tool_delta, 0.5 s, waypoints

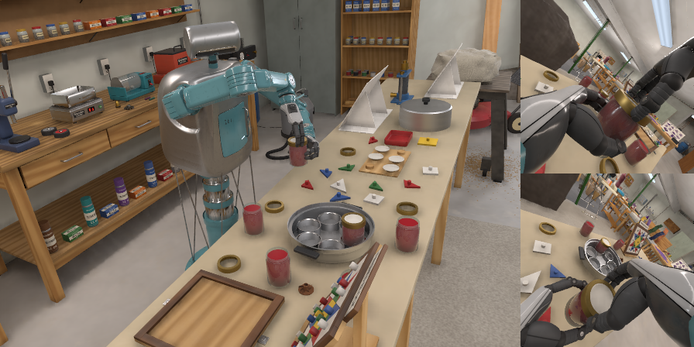R 92 590 1474, 0 100 0, 16 0 -99, 65, tips 16 5 124, 24 85 125, 6 85 125. L 98 649 1480, -66 9 -75, -75 0 66, 63, tips 15 -8 124, 24 -86 125, 7 -86 125. Base. Camera 818, -4 44 90, 100 8 0

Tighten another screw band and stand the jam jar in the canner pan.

R500500499499500508486t503537494i498481498m501483497 L500500499500500500485t503464493i499519498m499519496 B500501500
